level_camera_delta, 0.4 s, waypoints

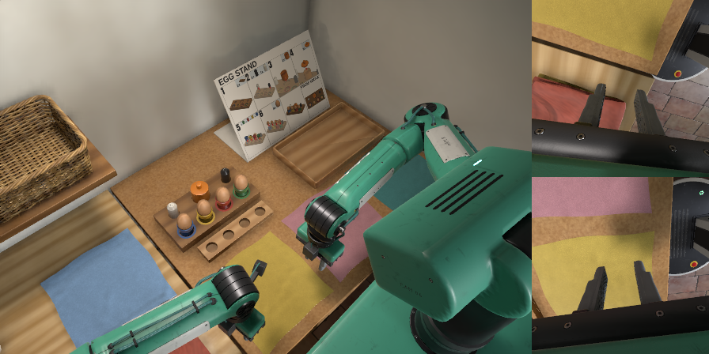R 135 954 480, 0 100 1, 71 0 -70, 35. L -52 928 299, 0 100 -1, 77 -1 -64, 37. Base. Camera 1070, 1 79 62, 100 -1 0

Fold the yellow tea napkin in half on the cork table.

R525558466500503500500 L563584503500512499496
